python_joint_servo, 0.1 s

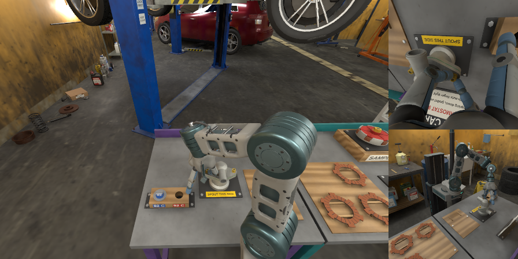R joints 15 -62 2 124 31 50 -22, 508 83 964, 24 -23 -94, 71 71 1, 8, tips 0 -13 156, 120 0 142, 0 14 157, -120 0 142. Torso joints 572. Base. Camera 26 159 1558, 79 -3 -61, -4 -100 0
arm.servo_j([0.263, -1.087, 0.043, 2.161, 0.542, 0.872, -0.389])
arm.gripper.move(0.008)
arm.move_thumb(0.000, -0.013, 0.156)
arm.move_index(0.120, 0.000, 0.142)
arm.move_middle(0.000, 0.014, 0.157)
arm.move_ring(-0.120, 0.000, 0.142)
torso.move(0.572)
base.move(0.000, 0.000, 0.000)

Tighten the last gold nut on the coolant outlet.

arm.servo_j([0.219, -0.932, 0.135, 2.019, 0.495, 1.044, 0.011])
arm.gripper.move(0.000)
arm.move_thumb(0.000, -0.004, 0.151)
arm.move_index(0.113, 0.000, 0.147)
arm.move_middle(0.000, -0.004, 0.147)
arm.move_ring(-0.113, 0.000, 0.147)
